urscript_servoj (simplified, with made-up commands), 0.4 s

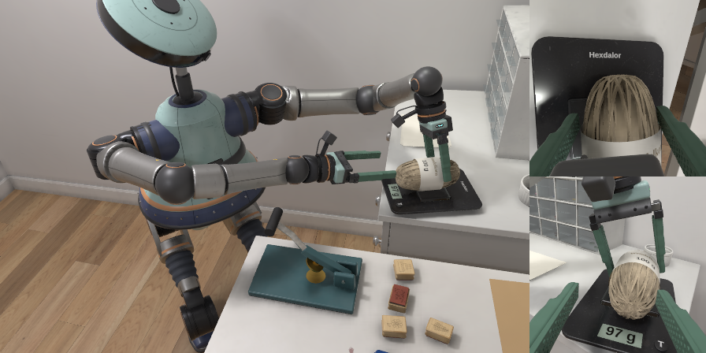R joints 101 -15 -105 79 -3 -17 -69, 406 354 144, 27 95 -17, 96 -27 0, 80. L joints 66 69 -33 88 75 -105 77, 476 476 113, 33 1 -94, 87 -38 30, 80. Torso joints 138. Camera 1118 -287 816, -74 33 -59, 47 88 -10
right: servoj([1.7614, -0.2564, -1.8372, 1.3762, -0.0607, -0.2910, -1.2020])
right: rq_move(0)
left: servoj([1.1602, 1.2049, -0.5833, 1.5395, 1.3015, -1.8328, 1.3514])
left: rq_move(1)
set_torso([0.138])

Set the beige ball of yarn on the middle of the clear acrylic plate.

right: servoj([1.9018, -0.1722, -1.8249, 1.6200, 0.0314, -0.4161, -1.1797])
left: servoj([1.3613, 1.2287, -0.6600, 1.5375, 1.3621, -1.9521, 1.3646])
set_torso([0.141])
